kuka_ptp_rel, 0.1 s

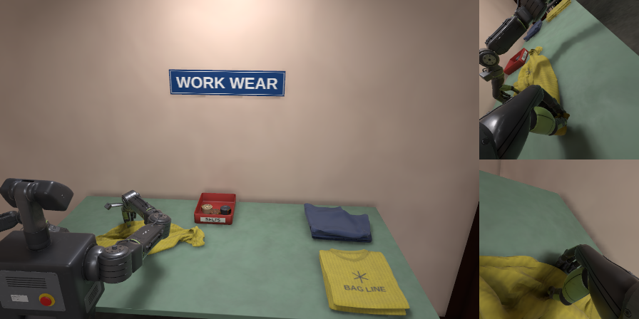R joints 79 12 -80 59 65 -55 19, 655 -4 22, 1 1 -100, 87 50 1, 42, tips 15 18 124, 21 76 125, 4 75 125, -13 76 121, -27 78 110. L joints 63 67 -62 131 92 -63 -12, 344 160 65, 0 1 -100, -30 95 1, 0, tips 15 -37 125, 21 -53 126, 2 -49 126, -13 -48 122, -27 -49 110. Torso joints 334. Base. Camera -830 -663 994, 93 6 -37, 6 -100 0

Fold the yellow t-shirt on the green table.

R: PTP_REL {A1 -0.05, A2 -0.08, A3 0.01, A4 -0.24, A5 0.05, A6 0.09, A7 -0.17}
R: GRIP(42.1)
